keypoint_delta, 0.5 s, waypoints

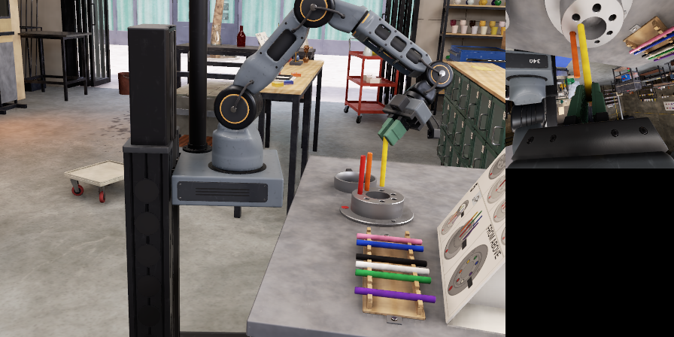R 333 295 1326, -61 71 -35, 50 0 -87, 11. Base. Camera 1330, 1 28 96, 100 -3 0

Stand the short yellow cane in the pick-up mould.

R504508508504498491494498509 B500500500
